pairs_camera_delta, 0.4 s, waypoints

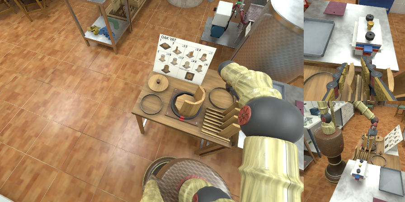R 538 -5 811, 66 52 55, -22 83 -51, 31. Base. Camera 1762, 0 -44 -90

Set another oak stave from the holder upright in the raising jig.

position x=+11 y=-5 z=+3 rotation rx=-0.3 ry=+3.4 rz=+6.3 | base forward=+0 left=+0 turn_left=+0.0
